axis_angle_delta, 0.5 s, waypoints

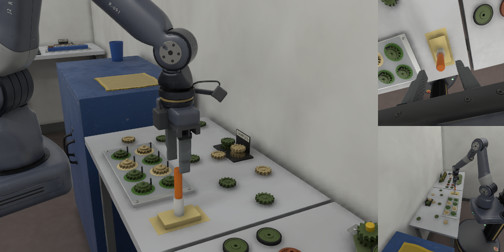R 299 -312 943, -1 0 -100, -26 -97 0, 54. Base. Camera -113 -849 1275, 59 72 -36, 77 -64 -1

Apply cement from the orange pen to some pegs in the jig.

position: 0.0 0.1 -4.3; rotation: 0.32 0.20 -0.93 0.3; gripper: 0.0
base: 0.0 0.0 0.0
